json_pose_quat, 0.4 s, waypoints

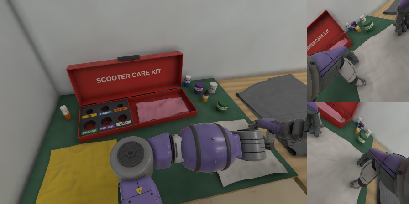R 446 -300 18, 1 0 -100, 99 -11 1, 63, tips 15 8 125, 21 85 126, 4 85 125, -13 86 122. L 469 -110 18, 1 0 -100, -99 11 -1, 62, tips 15 -8 125, 21 -85 125, 4 -85 125, -13 -86 122. Base. Camera 239 211 550, 70 -23 -68, -31 -95 0
{"right": {"position": [0.446, -0.300, 0.018], "rotation": [0.002, 0.746, 0.666, 0.002], "gripper": 0.063, "thumb": [0.015, 0.008, 0.125], "index": [0.021, 0.085, 0.126], "middle": [0.004, 0.085, 0.125], "ring": [-0.013, 0.086, 0.122]}, "left": {"position": [0.469, -0.110, 0.018], "rotation": [0.003, -0.665, 0.746, -0.003], "gripper": 0.062, "thumb": [0.015, -0.008, 0.125], "index": [0.021, -0.085, 0.125], "middle": [0.004, -0.085, 0.125], "ring": [-0.013, -0.086, 0.122]}, "base": [0.000, 0.000, 0.000]}

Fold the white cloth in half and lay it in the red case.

{"right": {"position": [0.446, -0.300, 0.011], "gripper": 0.059, "thumb": [0.015, 0.012, 0.125], "index": [0.021, 0.083, 0.126], "middle": [0.004, 0.083, 0.125], "ring": [-0.013, 0.083, 0.122]}, "left": {"position": [0.469, -0.110, 0.011], "middle": [0.004, -0.086, 0.125]}}
